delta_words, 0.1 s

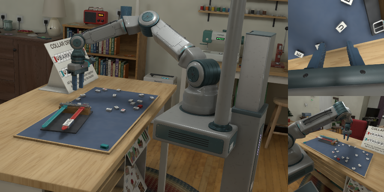R -296 497 1785, 1 100 0, -43 1 -90, 42. Camera 601, 2 28 96, 100 -6 0

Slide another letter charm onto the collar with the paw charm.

R left 4 down 27 away 48 ccw 9
